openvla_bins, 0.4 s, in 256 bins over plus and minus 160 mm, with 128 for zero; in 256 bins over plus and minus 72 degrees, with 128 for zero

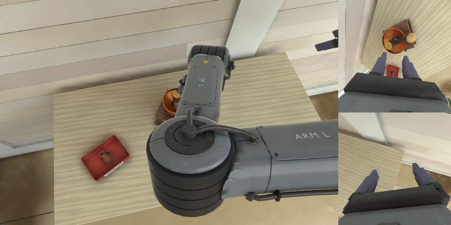R 621 -282 876, -25 -3 97, 79 -58 19, 94. L 56 -55 765, -25 16 96, 52 85 -1, 44. Base. Camera 955, 0 -40 -92

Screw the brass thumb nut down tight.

128 128 128 128 128 128 255 139 137 103 139 117 133 119 128 128 128
